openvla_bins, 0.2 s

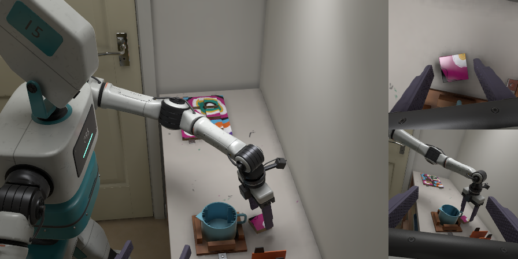R -82 264 1094, 28 -54 79, 94 -1 -34, 128. L 205 260 1522, 21 70 68, 42 56 -71, 76. Base. Camera 1192, -1 -79 -62

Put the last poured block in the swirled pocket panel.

128 128 128 128 128 128 255 128 134 132 128 128 128 151 128 128 128
